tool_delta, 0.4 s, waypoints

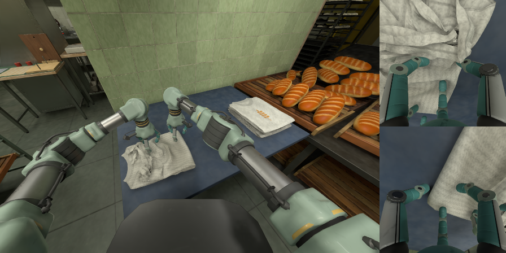R -70 517 503, 0 100 0, -92 0 -39, 62, tips 0 -39 147, 34 19 147, -34 20 147. L -216 535 442, 0 100 0, -94 0 33, 62, tips 0 39 147, 34 -19 147, -34 -20 146. Base. Head 0 42. Camera 561, 0 67 74, 100 0 0

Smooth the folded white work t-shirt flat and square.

R499501511500499494499i499501500m500500500 L500500501500500500501t500500500i500499500m500500500 B500500500
